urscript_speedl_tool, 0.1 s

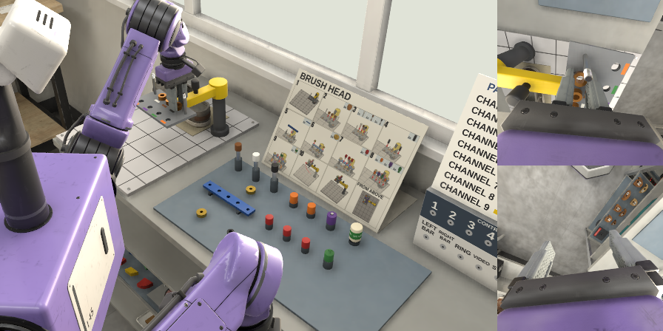R -5 668 402, 0 100 0, 3 0 100, 94. L -196 794 1312, 0 100 0, -74 0 -68, 23. Base. Camera 1001, 0 61 79, 100 0 0

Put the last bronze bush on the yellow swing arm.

speedl(in_tool([0.000, 0.000, 0.000, 0.00, 0.00, 0.00]), a=5) # right
rq_move(0) # right
speedl(in_tool([0.006, -0.013, 0.000, 0.00, 0.00, 0.00]), a=5) # left
rq_move(254) # left
set_base([0.000, 0.000, 0.00])
